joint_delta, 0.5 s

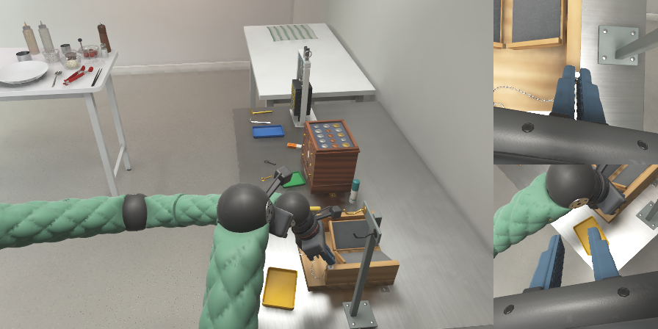R joints 74 12 -51 95 -116 82 18, 842 180 387, 36 59 -72, 80 -59 -8, 28. L joints 57 32 -42 82 -134 79 17, 1025 266 126, 52 -12 -84, -23 -97 0, 5. Torso joints 699. Camera 707 -415 981, 11 80 -60, 99 -15 -1

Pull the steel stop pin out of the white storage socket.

L513512515522533530495495
